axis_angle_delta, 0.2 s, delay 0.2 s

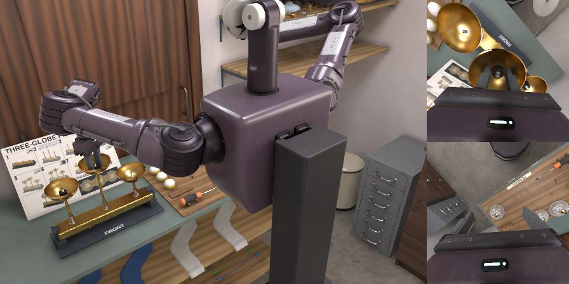R 424 -369 364, -7 -3 -100, 48 88 -6, 110. L 573 305 266, 0 0 -100, -59 81 0, 33. Base. Camera -532 541 933, 72 -49 -49, -58 -82 -4

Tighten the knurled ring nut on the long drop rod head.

right position: 0.0 0.0 0.0; rotation: -1.00 0.06 -0.01 0.1
left position: 0.0 0.0 0.0; rotation: 0.15 0.00 -0.99 0.1; gripper: 0.0
base: 0.0 0.0 0.0
